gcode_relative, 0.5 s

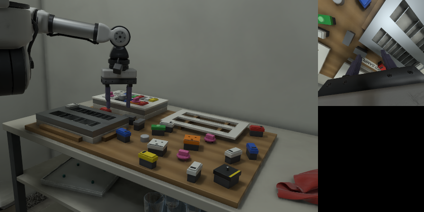R 653 145 89, -1 1 -100, -87 50 1, 57. Base. Camera 70 -532 339, 73 62 -27, 66 -75 5

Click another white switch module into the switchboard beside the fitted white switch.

G91 G1 X58.6 Y-118.8 Z-0.3 A-0.3 B0.2 C-29.8 S56.6
